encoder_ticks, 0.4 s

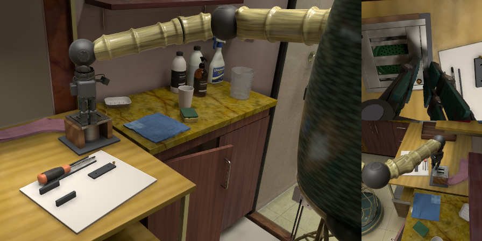R joints 84 17 81 67 88 79 -5, 894 4 119, 0 -2 -100, -84 55 -1, 18. Torso joints 818. Base. Camera 62 724 635, 48 -76 -43, -83 -56 6
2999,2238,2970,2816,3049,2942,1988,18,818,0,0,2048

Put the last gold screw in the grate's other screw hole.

3003,2240,2970,2819,3052,2946,1991,16,818,0,0,2048
